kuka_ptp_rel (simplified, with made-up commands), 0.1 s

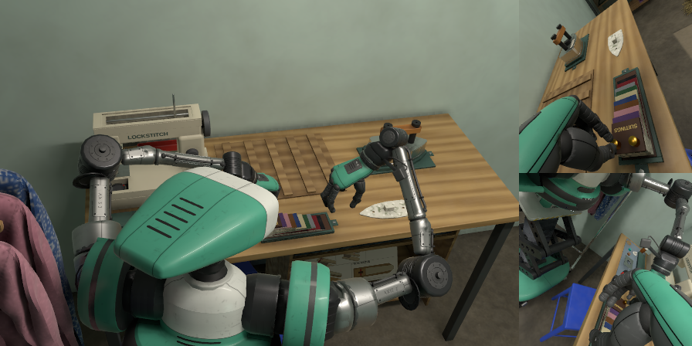R joints 82 60 -33 96 121 -115 -60, 442 -277 1004, -1 0 -100, -33 95 0, 40, tips 15 19 124, 23 75 126, 6 74 126, -10 40 66, -21 39 60. L joints 129 23 -113 102 89 -40 34, 527 -74 869, 0 0 -100, -64 77 0, 0, tips 15 -38 124, 16 -54 126, 7 -44 74, -10 -40 66, -22 -39 59. Torso joints 141. Base. Camera -552 -157 1986, 74 7 -67, 13 -99 4

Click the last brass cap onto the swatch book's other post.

R: GRIP(40.4)
L: PTP_REL {A1 -0.15, A2 0.05, A3 -0.12, A4 0.10, A5 -0.30, A6 0.15, A7 0.16}
L: SET_thumb({thumb_x 0.0, thumb_y -1.2, thumb_z 0.0})
